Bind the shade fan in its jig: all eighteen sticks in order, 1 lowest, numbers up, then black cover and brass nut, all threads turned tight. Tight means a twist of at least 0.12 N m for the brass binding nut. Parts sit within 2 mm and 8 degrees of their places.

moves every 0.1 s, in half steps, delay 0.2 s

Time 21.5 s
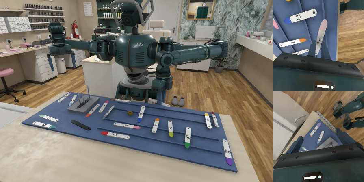C525 R389569472500600500579500562110e359541535 L524596416501600501571499570017e593536442

L418480519502602502500
L418482519502602502500
L418482517500602500500e426488473
L418484519500602500500e424488477
L418486519500602502500e424494481
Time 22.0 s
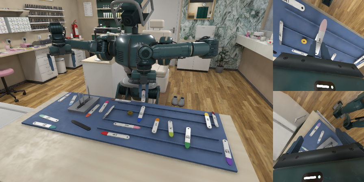C525 R389569472500600500579500562110e359541535 L500589421501600502597500476017e572532431

L418488519500600502500
L418488517500600502500
L420488517500602502500
L418488519500604502500
L418490519498602502500
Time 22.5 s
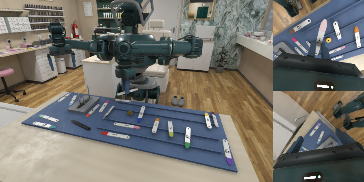C525 R389569472500600500579500562110e359541535 L481586425501600501548501413017e555532427

L420490517498600500500
L420492517500602500500
L418492519500602502500
L418494519500602502500
L418494517498602502500
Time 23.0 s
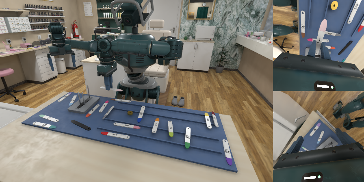C525 R389569472500600500579500562110e359541535 L457583430501600501450502413017e529534428

L418496517498602500500
L420498517500600500500
L426500517500594502500
L434502514500584502500
L452504510498562502500
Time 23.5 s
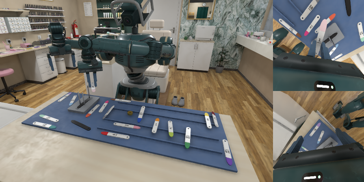C525 R389569472500600500579500562110e359541535 L438582433501600501403501478017e512535434

L472510506498538500500
L486510502500518500500
hold
L498502502500502502500
hold
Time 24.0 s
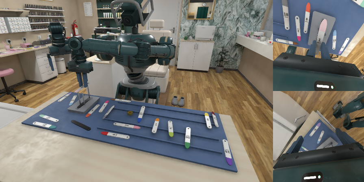C525 R389569472500600500579500562110e359541535 L427584436501600501403501526017e500537440

L502500500
hold
hold
L496508502
L494516502500502500500
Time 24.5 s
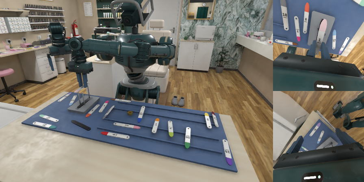C525 R389569472500600500579500562110e359541535 L427584436500600501404500527017e501537440

L496520502
L500520500
L502524500
L500526500
L500516500
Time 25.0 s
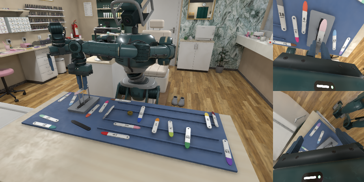C525 R389569472500600500579500562110e359541535 L426587436500600501404500528017e500539440

L500506500
hold
hold
L500516500
L500534500
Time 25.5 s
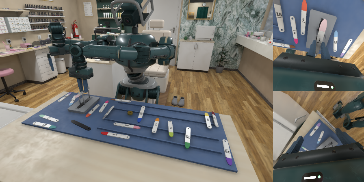C525 R389569472500600500579500562110e359541535 L426591436500600501404500528017e501541440

L500554500
L498560500
L498550500
L500534500
L500518500
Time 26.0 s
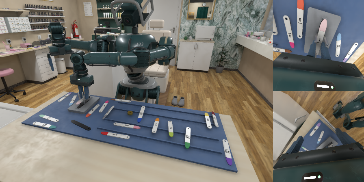C525 R389569472500600500579500562110e359541535 L426602436500600501404500528017e501546439

hold
hold
hold
L500500500500500500510
L500500500500500500505
hold
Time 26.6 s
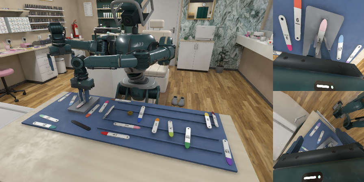C525 R389569472500600500579500562110e359541535 L426606436500600501404500528017e501548439

hold
L500488500
L500464500
L500430500
L500398500
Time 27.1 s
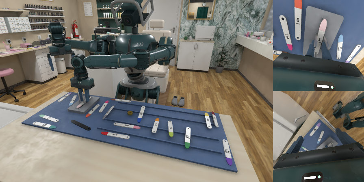C525 R389569472500600500579500562110e359541535 L426604436500600501404500528022e501548439

L518402486500484498500
L550442456500456498500
L576482429502434498500
L583508421502424500500
L583520423500422500500
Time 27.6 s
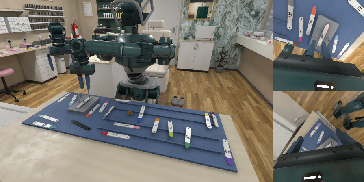C525 R389569472500600500579500562110e359541535 L435584428501600501400501501022e508537435

L585526421500422498500
L583528421500424498500
L583532423500424500500
L583534423500424500500
L581536425500426498500
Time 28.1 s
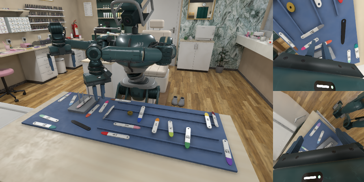C525 R389569472500600500579500562110e359541535 L455590410501600501419501441022e525540428

L574540429500432498500
L564540440500442500500
L548534456500458500500
L528528474498474500500
L512520490498488500500
